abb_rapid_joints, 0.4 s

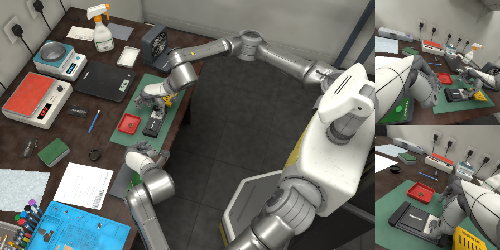R joints 73 32 -53 88 -128 68 -121, 681 69 34, 4 27 -96, 97 20 9, 36, tips 14 16 125, 16 88 129, 7 47 80, -11 43 71. L joints 22 53 6 119 -113 66 -111, 580 229 117, 24 -78 -57, -96 -29 0, 0, tips 23 -48 87, 19 -52 135, 6 -47 80, -11 -44 71. Torso joints 478. Camera 191 632 1109, 26 -46 -85, -86 -51 1
T_ROB_R: MoveAbsJ [73.3,32.4,-53.4,87.7,-128.1,68.0,-120.7], vmax, fine, tool0;
T_ROB_R: g_MoveTo 35.6;
T_ROB_R: Set_thumb [13.8,16.0,124.8];
T_ROB_R: Set_index [16.2,88.3,128.9];
T_ROB_R: Set_middle [7.1,47.4,80.2];
T_ROB_R: Set_ring [-11.1,43.3,71.4];
T_ROB_L: MoveAbsJ [21.5,53.1,5.8,118.7,-113.2,66.5,-110.9], vmax, fine, tool0;
T_ROB_L: g_MoveTo 0.0;
T_ROB_L: Set_thumb [22.5,-47.8,86.7];
T_ROB_L: Set_index [18.5,-51.8,134.5];
T_ROB_L: Set_middle [6.4,-47.1,80.4];
T_ROB_L: Set_ring [-10.5,-43.6,71.3];
Set_torso [478.3];

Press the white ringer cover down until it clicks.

T_ROB_R: MoveAbsJ [72.6,32.1,-53.2,87.8,-129.3,67.7,-120.5], vmax, fine, tool0;
T_ROB_R: g_MoveTo 39.6;
T_ROB_R: Set_thumb [12.8,12.1,128.5];
T_ROB_R: Set_index [16.3,88.2,129.0];
T_ROB_R: Set_middle [7.1,47.4,79.6];
T_ROB_R: Set_ring [-11.1,43.1,70.6];
T_ROB_L: MoveAbsJ [21.8,53.1,5.7,118.5,-113.1,66.6,-110.9], vmax, fine, tool0;
T_ROB_L: Set_thumb [22.9,-47.8,86.8];
T_ROB_L: Set_index [18.5,-52.3,134.4];
T_ROB_L: Set_middle [6.4,-47.2,80.3];
T_ROB_L: Set_ring [-10.6,-43.6,71.9];
Set_torso [476.9];
